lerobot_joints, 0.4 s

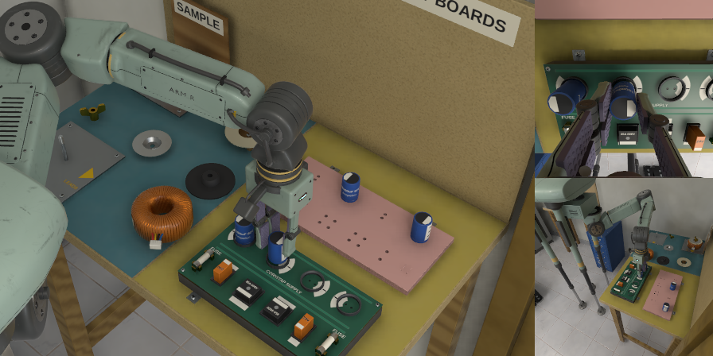R joints -32 108 84 121 -109 -86 -76, 575 -206 81, 0 0 -100, -21 -98 0, 28. Torso joints 607. Base. Camera -123 -556 1008, 62 33 -71, 47 -88 0
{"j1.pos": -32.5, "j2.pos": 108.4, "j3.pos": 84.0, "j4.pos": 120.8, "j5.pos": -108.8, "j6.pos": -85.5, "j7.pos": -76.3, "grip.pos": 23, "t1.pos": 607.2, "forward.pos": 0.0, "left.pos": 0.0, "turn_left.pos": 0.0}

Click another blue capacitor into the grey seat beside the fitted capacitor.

{"j1.pos": -32.3, "j2.pos": 107.3, "j3.pos": 85.6, "j4.pos": 121.3, "j5.pos": -107.0, "j6.pos": -84.6, "j7.pos": -76.6, "grip.pos": 0, "t1.pos": 607.2, "forward.pos": 0.0, "left.pos": -0.1, "turn_left.pos": 0.0}
